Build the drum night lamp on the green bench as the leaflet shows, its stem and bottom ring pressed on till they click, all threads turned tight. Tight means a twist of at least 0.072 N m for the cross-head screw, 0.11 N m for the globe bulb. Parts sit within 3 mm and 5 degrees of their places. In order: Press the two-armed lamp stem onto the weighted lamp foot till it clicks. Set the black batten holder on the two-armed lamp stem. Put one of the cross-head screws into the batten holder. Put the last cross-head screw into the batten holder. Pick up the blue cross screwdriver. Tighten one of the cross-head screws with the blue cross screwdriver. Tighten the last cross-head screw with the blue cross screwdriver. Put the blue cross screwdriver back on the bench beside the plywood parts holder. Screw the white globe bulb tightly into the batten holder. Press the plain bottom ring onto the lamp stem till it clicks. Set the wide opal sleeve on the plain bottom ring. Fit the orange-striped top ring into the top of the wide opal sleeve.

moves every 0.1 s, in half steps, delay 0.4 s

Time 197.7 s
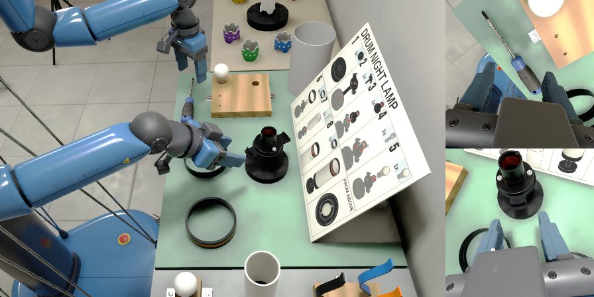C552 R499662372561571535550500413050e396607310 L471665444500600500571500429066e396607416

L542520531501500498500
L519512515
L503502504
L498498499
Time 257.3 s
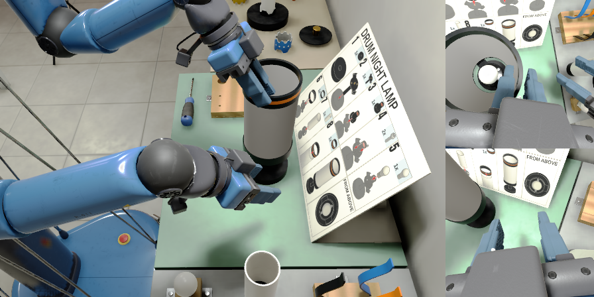C552 R513641338562571534549499413050e398607307 L514619369552582476466494406018e414604405

L456462515500500500540
L436472523500500500540
L423482527500500500540
L424490524500500500540
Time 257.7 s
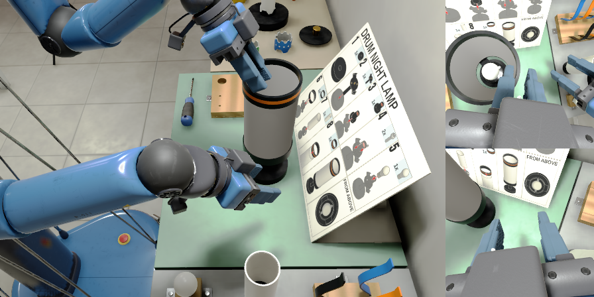C552 R513641338562571534549499413050e398607307 L512610370552582476466494406018e416603405

L441496519500500500529
L462498512
L486500506
hold
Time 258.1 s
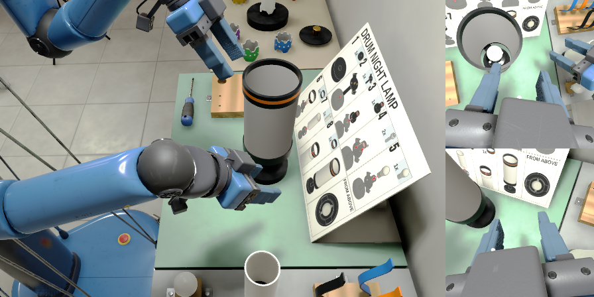C552 R513641338562571534549500413050e398607307 L497604375553582476466494406057e408606407

hold
hold
hold
hold
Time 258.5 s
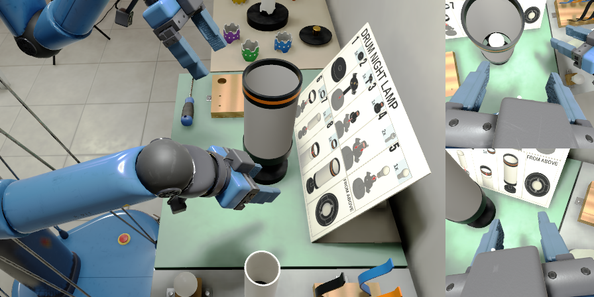C552 R513641338562571534549499413050e398607307 L490603378553581476466494406080e401607410

hold
hold
hold
hold
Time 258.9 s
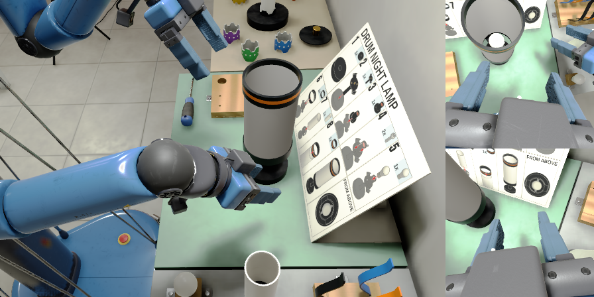C552 R513641338562571534549499413050e398607307 L490604378553582476466494406080e401607410

hold
hold
hold
hold
hold
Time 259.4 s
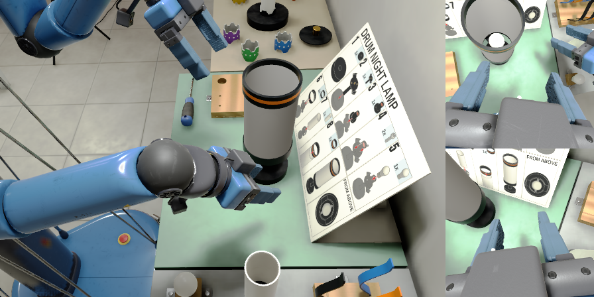C552 R513641338562571534549499413050e398607307 L491604378553582476466494406080e401607410

hold
hold
hold
hold
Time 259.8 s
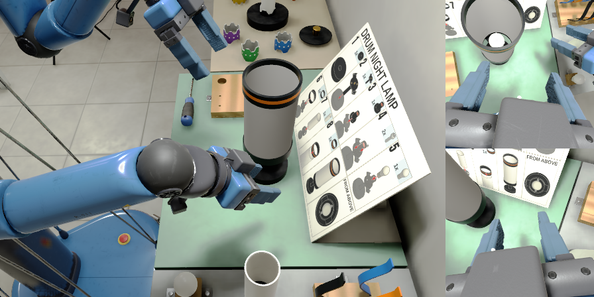C552 R513641338562571534549499413050e398607307 L490604378553582476466494406080e401607410

hold
hold
hold
hold
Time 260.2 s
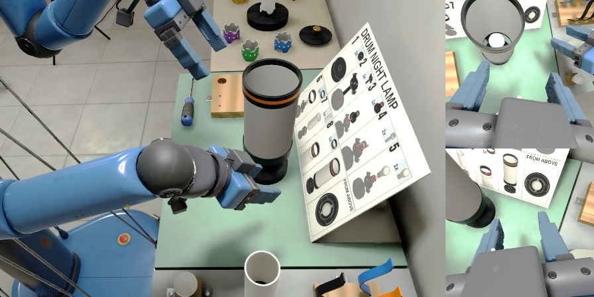C552 R513641338562571534549499413050e398607307 L490604378553582476466494406080e401607410

done
